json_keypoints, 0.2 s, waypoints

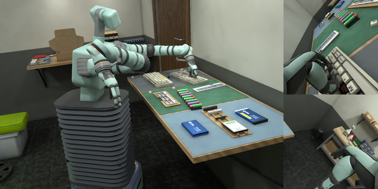R 379 -590 1052, 0 0 -100, 60 -80 0, 81, tips 13 -10 103, 18 89 104, 3 90 105. L 596 332 847, 0 0 -100, -65 76 0, 8, tips 14 -24 91, 16 -53 92, 5 -36 56. Base. Camera 745 -1460 1413, -27 90 -35, 96 25 -9
{"right": {"points": [379.2, -590.2, 1172.3, 349.5, -549.8, 1052.2, 409.5, -630.5, 1052.3], "thumb": [12.7, -10.3, 103.3], "index": [17.8, 89.0, 104.3], "middle": [3.4, 89.6, 105.3]}, "left": {"points": [596.4, 332.4, 967.5, 587.1, 343.0, 847.4, 605.5, 321.5, 847.5], "thumb": [14.4, -23.8, 90.7], "index": [15.7, -53.2, 92.2], "middle": [5.3, -36.3, 55.8]}, "base": [0.0, 0.0, 0.000]}

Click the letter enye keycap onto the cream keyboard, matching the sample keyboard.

{"right": {"points": [379.5, -590.2, 1172.1, 349.7, -549.8, 1052.1, 409.7, -630.5, 1052.2], "thumb": [12.6, -10.3, 103.3]}, "left": {"points": [595.5, 332.7, 966.9, 588.5, 341.1, 846.9, 602.1, 324.1, 846.9], "thumb": [14.4, -28.8, 90.7], "index": [15.7, -47.2, 92.2], "middle": [5.3, -36.3, 62.8]}, "base": [-0.1, 0.0, 0.000]}
